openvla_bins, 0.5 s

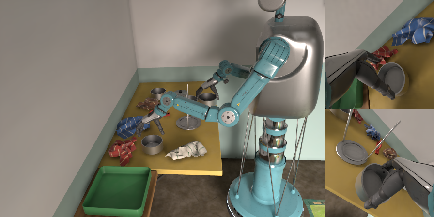R 276 -62 1661, 8 87 49, -98 -2 19, 96, tips 14 -14 122, 21 109 122, 4 106 125. L -59 125 1370, 8 87 48, 100 -5 -7, 96, tips 15 12 123, 21 -106 124, 4 -106 125. Base. Camera 865, -8 -87 -48

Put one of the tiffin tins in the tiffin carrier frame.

113 179 67 127 118 122 243 128 128 128 128 128 128 128 128 128 128 128 128 128 128 128 255 128 128 128 128 128 128 128 128 128 128 128 128
